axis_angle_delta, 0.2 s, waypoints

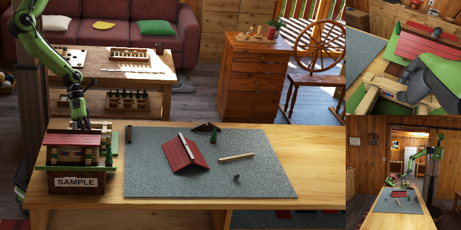R 232 -597 98, 32 -1 -95, -3 -100 0, 14, tips 14 31 125, 23 59 126, 7 60 124, -10 43 56. Base. Camera 382 -2123 1036, 11 87 -49, 99 -8 8

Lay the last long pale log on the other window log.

position: -0.2 -0.1 -0.1; rotation: 0.67 -0.72 -0.16 3.0; gripper: 0.0; thumb: 0.1 1.0 -0.3; index: 0.0 -0.6 -0.2; middle: 0.0 -0.4 -0.2; ring: 0.0 0.0 0.0
base: 0.0 0.0 0.0
